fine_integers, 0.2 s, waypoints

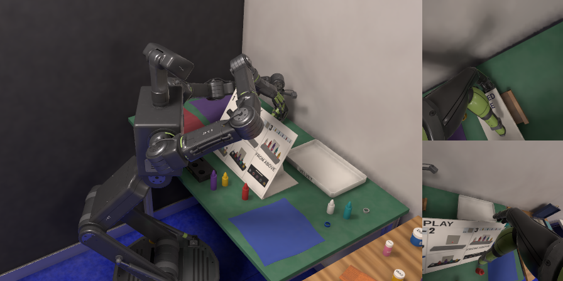R 423 61 333, 0 0 -100, 100 0 0, 96, tips 15 -12 123, 21 106 124, 4 106 125, -13 107 122, -28 104 102. L 539 418 14, -35 -36 -86, -66 -56 50, 59, tips 8 26 116, 20 -47 121, 5 -49 122, -10 -38 59, -21 -38 54. Base. Camera 172 -1537 1347, 2 81 -59, 100 -2 1
42270,6101,33302,22210,22211,-35,9600,1496,-1204,12306,2111,10565,12424,395,10633,12532,-1254,10669,12163,-2814,10436,10223,53882,41772,1362,23948,-10956,-2337,5948,787,2622,11611,2008,-4737,12101,460,-4913,12175,-952,-3762,5926,-2102,-3767,5450,0,0,0

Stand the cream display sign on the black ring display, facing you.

42254,6092,33316,22211,22210,-33,9600,1492,-1200,12307,2112,10562,12425,393,10631,12533,-1256,10666,12164,-2816,10434,10224,53675,41612,1944,23924,-10941,-2324,5974,756,2668,11558,2007,-4742,12104,457,-4962,12202,-967,-3792,5901,-2053,-3757,5457,11,10,0
